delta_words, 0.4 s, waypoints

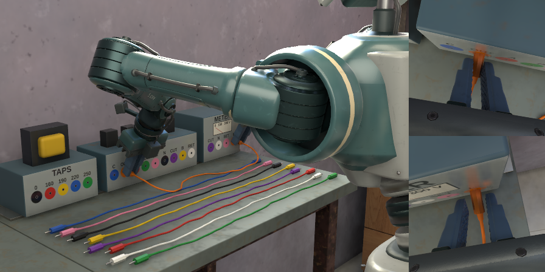R 100 417 1617, -37 87 34, 69 1 72, 23. L -178 416 1320, -37 86 35, 69 0 73, 12. Base. Camera 1253, 0 24 97, 100 0 0

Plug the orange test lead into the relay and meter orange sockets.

R right 10 up 24 near 10 cw 6 L right 8 up 26 near 15 ccw 6 open 12
